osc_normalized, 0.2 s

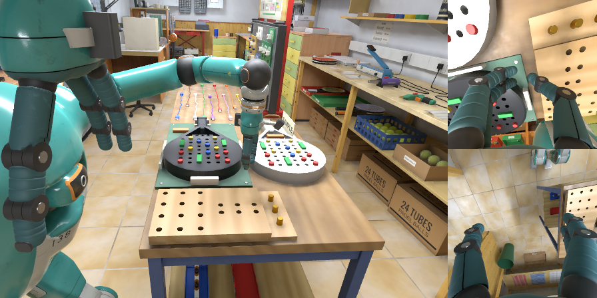R 353 -262 309, 0 0 -100, 0 100 0, 126, tips 0 -75 146, 12 74 147, -12 74 147. L 536 199 80, -1 1 -100, -16 -99 -1, 17, tips 0 17 145, 12 -16 146, -12 -17 147. Base. Camera 485 -477 445, -2 90 -44, 100 4 4

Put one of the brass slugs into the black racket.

[0.000, 0.000, 0.000, 0.000, 0.000, 0.000, -1.00, 0.000, 0.000, 0.000, 0.000, 0.000, 0.000, 0.000, 0.000, 0.000, 0.086, -0.103, -0.007, 0.001, 0.010, -0.035, 0.72, 0.000, 0.000, 0.000, 0.000, 0.000, 0.000, 0.000, 0.000, 0.000, 0.000, 0.000, 0.000]
